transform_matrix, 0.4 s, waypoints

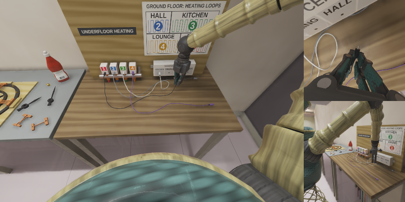R 680 -313 85, 0 0 -100, -78 -62 0, 12. Base. Head -12 49. Camera 126 -17 594, 64 -14 -76, -22 -98 0
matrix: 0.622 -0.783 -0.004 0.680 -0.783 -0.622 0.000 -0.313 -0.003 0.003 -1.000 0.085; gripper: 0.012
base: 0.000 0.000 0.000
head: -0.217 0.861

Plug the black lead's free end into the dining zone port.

matrix: 0.953 -0.302 -0.005 0.709 -0.302 -0.953 0.006 -0.288 -0.006 -0.005 -1.000 0.091; gripper: 0.000
head: -0.215 0.860
